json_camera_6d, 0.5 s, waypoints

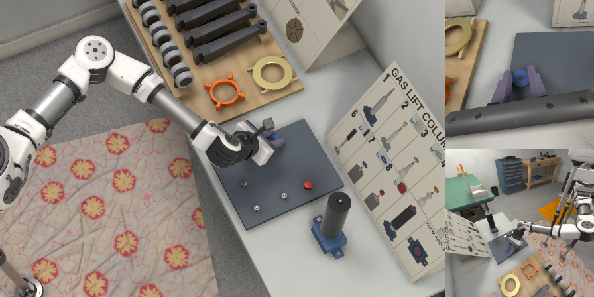R 129 -27 1873, 57 -14 81, 66 66 -35, 28. Base. Camera 1682, -1 -46 -89
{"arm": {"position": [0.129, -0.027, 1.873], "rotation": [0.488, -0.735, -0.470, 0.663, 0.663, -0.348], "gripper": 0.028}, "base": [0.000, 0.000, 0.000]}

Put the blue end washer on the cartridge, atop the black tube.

{"arm": {"position": [0.172, -0.018, 1.687], "rotation": [0.613, -0.556, -0.562, 0.363, 0.829, -0.425], "gripper": 0.000}, "base": [0.000, 0.000, 0.000]}
